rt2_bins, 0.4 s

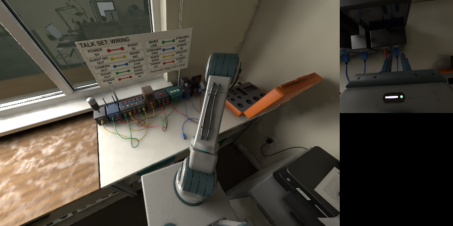R 616 -352 74, 49 3 -87, 7 -100 0, 24. Base. Camera -2 124 639, 62 -21 -75, -32 -95 0

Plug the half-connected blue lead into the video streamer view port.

0 77 158 170 128 128 43 200 128 128 128
